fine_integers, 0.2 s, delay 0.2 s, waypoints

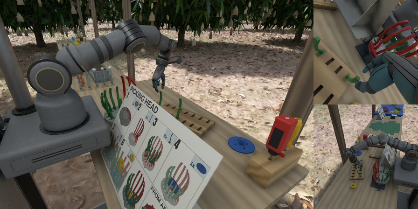R 504 141 149, 19 6 -98, -93 -30 -20, 15, tips 13 20 104, 13 59 105, 6 36 62. Base. Camera 89 -560 479, 44 77 -46, 87 -49 0
50351,14053,14877,-23977,17556,-1797,1480,1306,2021,10412,1293,5908,10498,562,3614,6167,0,0,0

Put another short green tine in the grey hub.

50529,14064,13837,-23986,17534,-1817,931,1306,2421,10412,1293,5508,10498,561,3691,6112,3,-7,0
